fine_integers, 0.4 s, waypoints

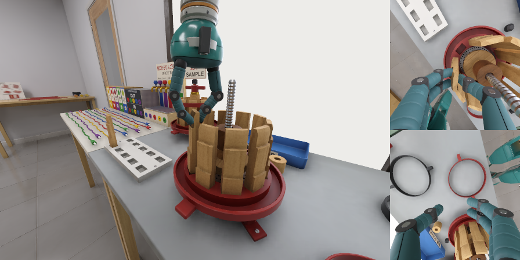R 386 -144 214, 0 0 -100, -82 57 0, 44, tips 0 -31 145, 12 30 146, -12 30 147. L 415 157 193, -3 4 -100, 66 -75 -5, 4, tips 0 11 144, 12 -10 146, -12 -11 146. Base. Head 27 20. Camera 191 42 254, 84 43 -34, 45 -89 0
38648,-14372,21392,14628,-27799,48,4423,0,-3101,14530,1152,3019,14631,-1152,3046,14679,41511,15668,19333,-28939,-11004,179,448,0,1075,14447,1152,-1046,14645,-1152,-1121,14593,0,0,0,4702,3463

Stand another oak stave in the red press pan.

38600,-14320,21413,14630,-27799,49,4545,0,-3220,14517,1152,3126,14645,-1152,3110,14618,41468,15626,18478,-28943,-10988,178,0,0,-1923,12549,1151,1486,13317,-1152,1191,13377,-22,-15,-2,4701,3459
